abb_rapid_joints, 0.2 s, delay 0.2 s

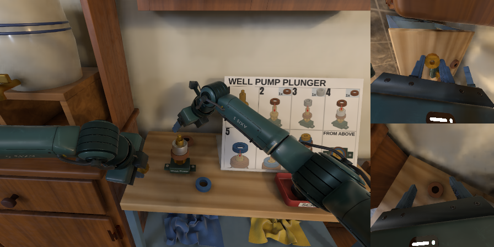R joints 71 5 -56 59 -126 68 3, 664 36 83, 46 40 -79, 66 -75 0, 82. L joints 96 50 -101 127 -122 71 166, 459 148 72, 52 -10 -85, 84 -11 53, 35. Torso joints 254. Base. Camera 119 5 442, 84 5 -54, 6 -100 0
T_ROB_R: MoveAbsJ [70.9,4.9,-55.9,59.4,-125.6,68.1,2.7], vmax, fine, tool0;
T_ROB_R: g_MoveTo 82.4;
T_ROB_L: MoveAbsJ [95.9,50.1,-100.9,127.3,-121.6,71.1,165.9], vmax, fine, tool0;
T_ROB_L: g_MoveTo 34.9;
Set_torso [253.8];
Set_base [0.0,0.0,0.0];

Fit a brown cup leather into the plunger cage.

T_ROB_R: MoveAbsJ [68.6,5.3,-56.7,58.9,-125.5,65.5,0.9], vmax, fine, tool0;
T_ROB_L: g_MoveTo 0.0;
Set_base [-0.1,0.0,0.0];
